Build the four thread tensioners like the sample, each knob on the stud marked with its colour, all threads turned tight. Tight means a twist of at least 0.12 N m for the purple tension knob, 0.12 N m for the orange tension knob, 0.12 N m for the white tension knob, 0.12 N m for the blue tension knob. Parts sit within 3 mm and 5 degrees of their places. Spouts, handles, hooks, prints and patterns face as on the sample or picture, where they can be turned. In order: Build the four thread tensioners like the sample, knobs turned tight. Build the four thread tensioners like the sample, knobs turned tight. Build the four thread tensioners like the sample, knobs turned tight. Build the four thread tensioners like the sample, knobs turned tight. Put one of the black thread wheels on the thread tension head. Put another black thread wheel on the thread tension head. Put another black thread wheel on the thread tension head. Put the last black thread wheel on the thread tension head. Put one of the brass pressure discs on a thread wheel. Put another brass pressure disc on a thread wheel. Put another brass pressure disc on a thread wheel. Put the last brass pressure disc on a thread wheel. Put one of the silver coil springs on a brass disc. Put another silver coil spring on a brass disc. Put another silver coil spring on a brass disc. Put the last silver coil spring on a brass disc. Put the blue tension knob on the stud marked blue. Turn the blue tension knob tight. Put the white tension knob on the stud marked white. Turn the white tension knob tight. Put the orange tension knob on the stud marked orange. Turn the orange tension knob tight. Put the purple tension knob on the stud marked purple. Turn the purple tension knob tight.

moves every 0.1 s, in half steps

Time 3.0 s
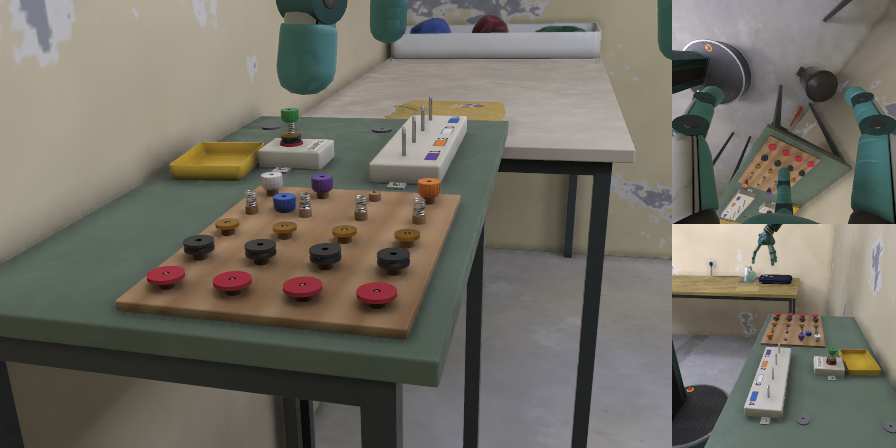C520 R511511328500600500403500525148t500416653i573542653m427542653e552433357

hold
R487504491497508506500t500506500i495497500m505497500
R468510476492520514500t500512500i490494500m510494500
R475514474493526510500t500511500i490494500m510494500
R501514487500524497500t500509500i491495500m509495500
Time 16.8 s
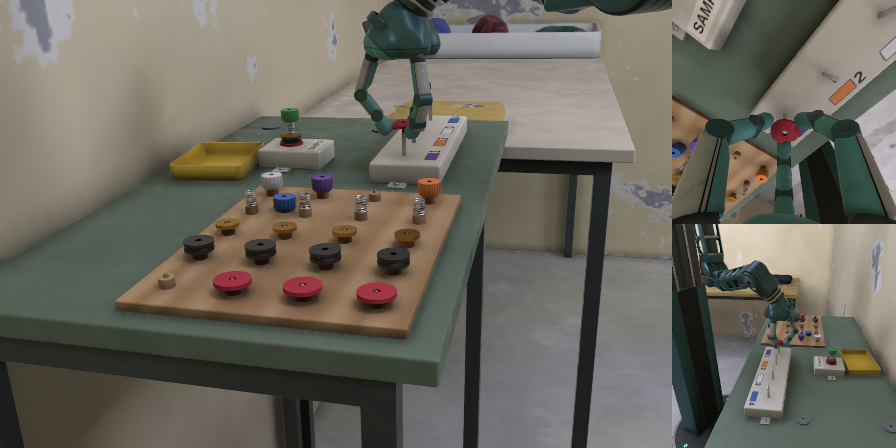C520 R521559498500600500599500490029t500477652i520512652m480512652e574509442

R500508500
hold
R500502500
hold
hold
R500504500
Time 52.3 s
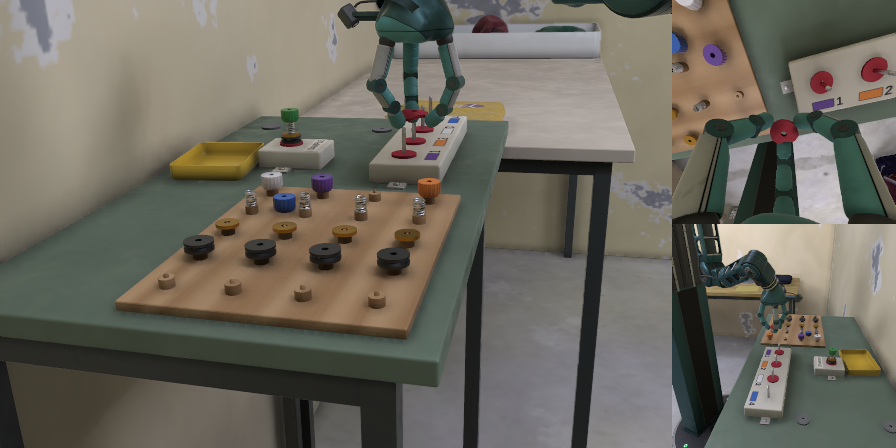C520 R523552483500600499588501548028t500477652i519511651m480511651e576509438

R519500607503524500500
R520500605501524499500
R520500605500524500500
R519498607500524500500
R519498607503524500500
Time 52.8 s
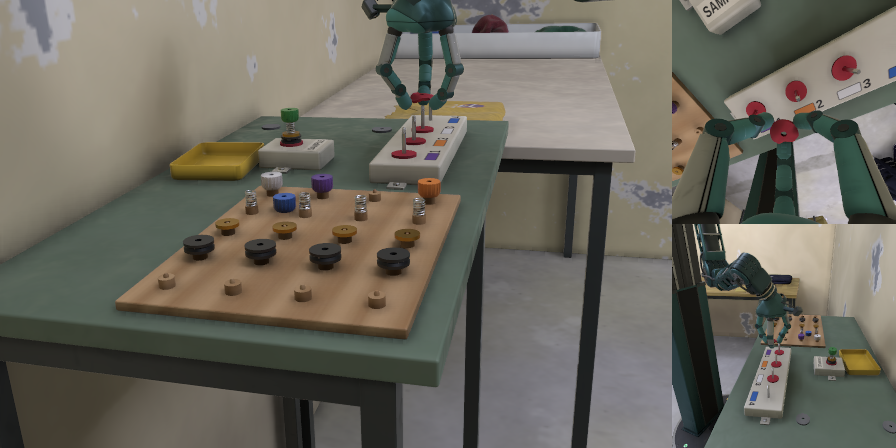C520 R529552512499600499596501527028t500477652i519511651m480511651e571506455

R520500605503524500500
R520500605501524499500
R518498604501524499500
R520498603503524500500
R518500595501524501500
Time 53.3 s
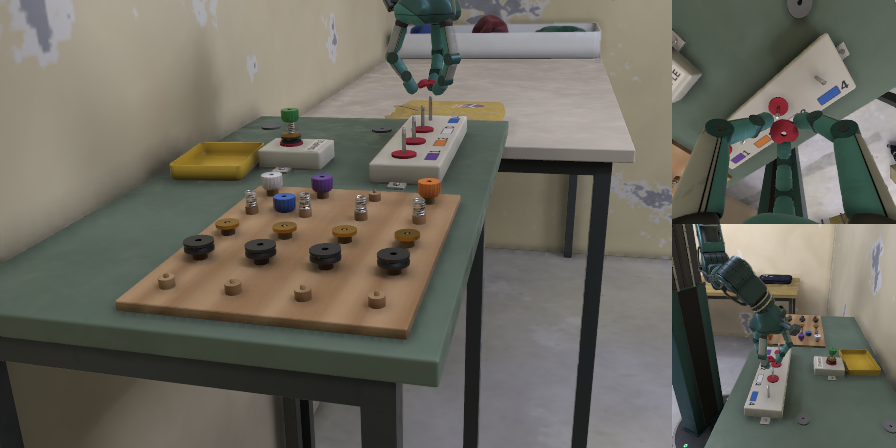C520 R534552537500600500600500507028t500477652i519511651m480511651e569498474

R515502584500524500500
R513508566501524499500
R509514549503522500500
R507520531503520500500
R504520517501518501500
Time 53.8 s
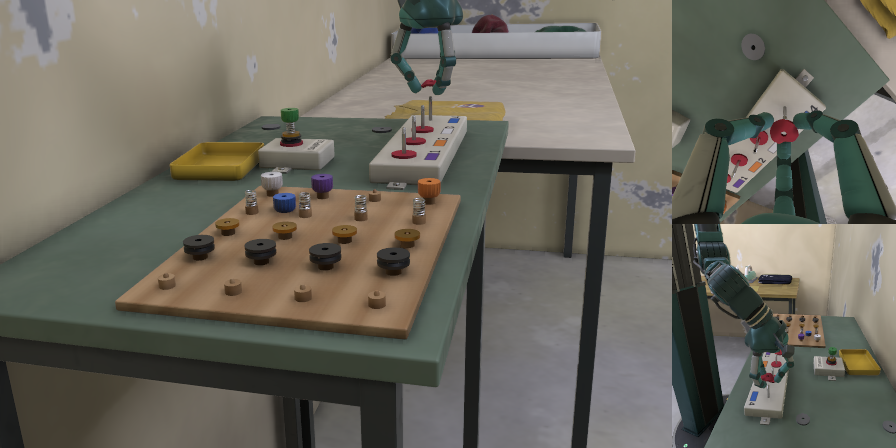C520 R537555553500600500599500485028t500477652i519511651m480511651e568490486

R502518507
R499514504
R499508501501500499500
hold
R499500499500500500500
R499500499
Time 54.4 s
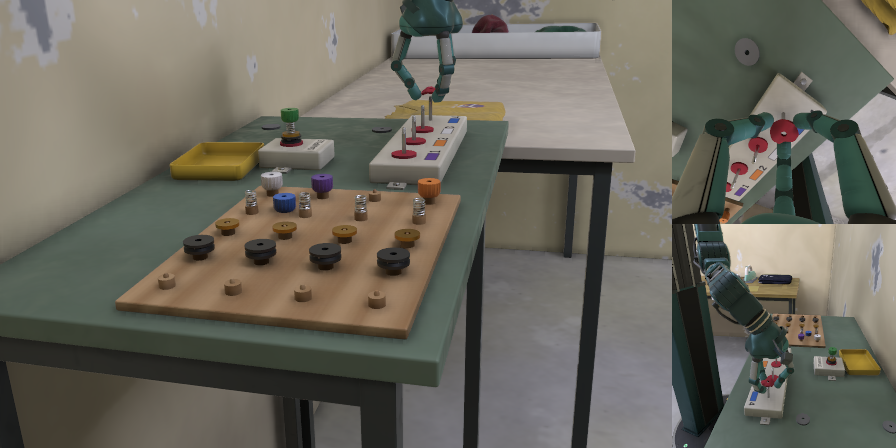C520 R537558554500600500598500482028t500477652i519511651m480511651e568490487

hold
hold
R501506499
R501512499
R500514500
R499510501
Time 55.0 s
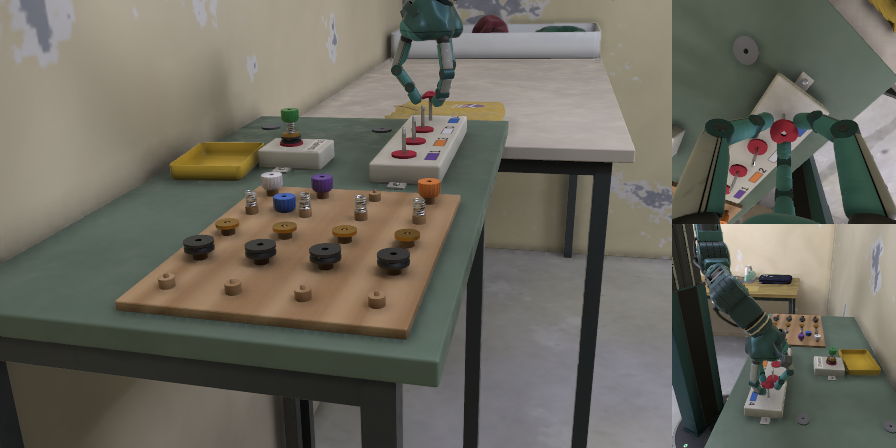C520 R537560554500600500598500482028t500477652i519511651m480511651e568490487

hold
hold
hold
R500504500
R500508500
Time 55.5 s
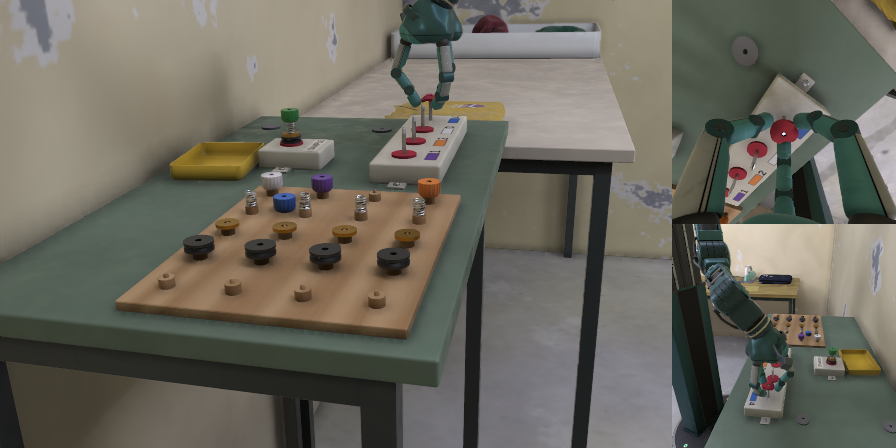C520 R537561554500600500598500482028t500477652i519511651m480511651e568489487

R500510500
R500512500
R500514500
R501516499
R500514500
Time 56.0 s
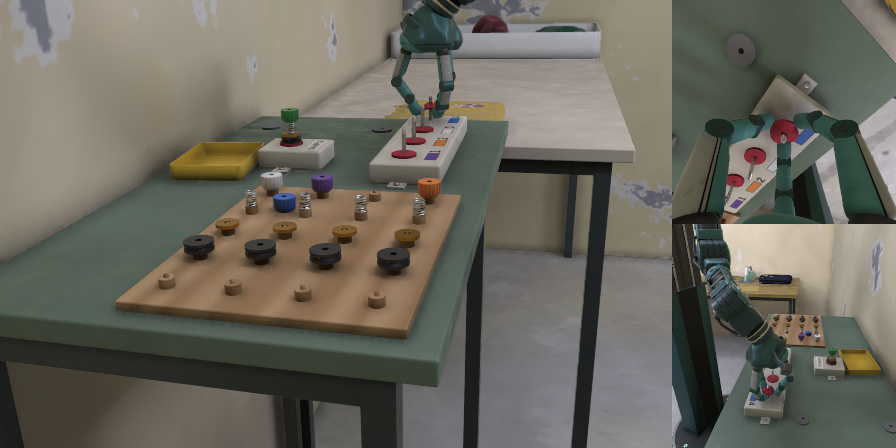C520 R537564554500600500598500482028t500477652i519511651m480511651e568489488

R500510500
R499506501t500499500i502501500m499501500
Rt500496501i504503501m496502501
Rt500494501i506504501m495503501
hold
